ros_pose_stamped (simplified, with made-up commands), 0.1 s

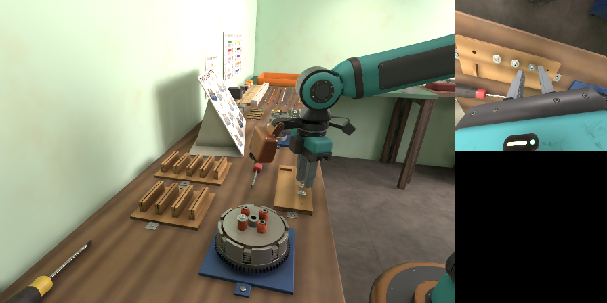R 558 130 50, 0 0 -100, -58 81 0, 28. Camera 532 744 371, 32 -86 -39, -93 -36 1
pose: {position: {x: 0.5581, y: 0.1300, z: 0.0501}, orientation: {x: 0.305, y: -0.952, z: 0.000, w: 0.000}}
gripper: {position: 0.0284}

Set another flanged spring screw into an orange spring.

pose: {position: {x: 0.5590, y: 0.1321, z: 0.0450}, orientation: {x: 0.305, y: -0.952, z: 0.000, w: 0.000}}
